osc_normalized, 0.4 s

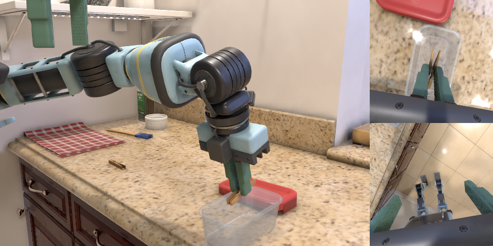R 425 -106 349, 0 0 -100, 0 -100 0, 110. L 665 33 93, 20 22 -96, 73 -68 0, 11. Camera 591 -547 347, -4 97 -23, 100 4 0

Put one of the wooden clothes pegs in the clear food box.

[0.000, 0.001, 0.000, 0.000, 0.000, 0.000, -1.00, 0.080, 0.104, -0.288, 0.055, -0.060, -0.003, 0.98]
